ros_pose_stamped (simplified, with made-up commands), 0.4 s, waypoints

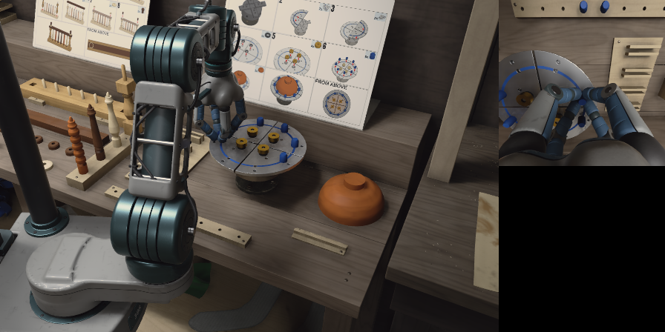R 277 412 139, 0 0 -100, -38 92 0, 12, tips 0 -14 157, 15 0 157, 0 17 157, -16 0 157. Base. Camera 424 -576 786, -6 80 -60, 100 8 0
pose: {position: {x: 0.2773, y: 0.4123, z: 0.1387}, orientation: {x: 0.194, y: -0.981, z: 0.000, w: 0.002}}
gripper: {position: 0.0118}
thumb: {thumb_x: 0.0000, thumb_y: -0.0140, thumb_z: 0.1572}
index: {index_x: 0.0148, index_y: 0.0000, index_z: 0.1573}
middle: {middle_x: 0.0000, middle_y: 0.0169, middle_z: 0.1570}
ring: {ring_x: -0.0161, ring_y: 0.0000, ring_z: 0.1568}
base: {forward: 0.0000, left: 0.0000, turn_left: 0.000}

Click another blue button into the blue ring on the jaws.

pose: {position: {x: 0.2780, y: 0.4105, z: 0.1296}, orientation: {x: 0.194, y: -0.981, z: 0.000, w: 0.002}}
gripper: {position: 0.0001}
thumb: {thumb_x: 0.0000, thumb_y: 0.0006, thumb_z: 0.1494}
index: {index_x: -0.0075, index_y: 0.0000, index_z: 0.1441}
middle: {middle_x: 0.0000, middle_y: -0.0037, middle_z: 0.1452}
ring: {ring_x: 0.0052, ring_y: 0.0000, ring_z: 0.1443}
base: {forward: 0.0002, left: 0.0000, turn_left: 0.000}
